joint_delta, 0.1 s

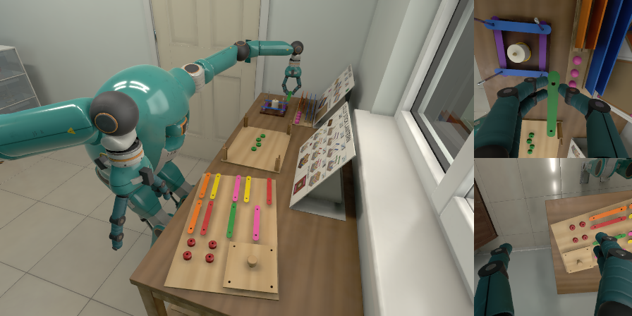R joints 116 122 -67 111 113 -104 -70, 366 -472 251, 0 0 -100, 0 100 0, 126, tips 0 -75 146, 12 74 147, -12 74 147. L joints 110 100 -89 49 -72 90 -22, 465 686 148, 1 0 -100, 100 8 1, 13, tips 0 16 145, 12 -14 147, -12 -15 147. Torso joints 345. Base. Camera 680 -756 666, -28 77 -57, 93 36 3

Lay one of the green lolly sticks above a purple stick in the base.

R502499503504501497506500 L497498499492504499494487t500492497i500506498m500507497 B495513498
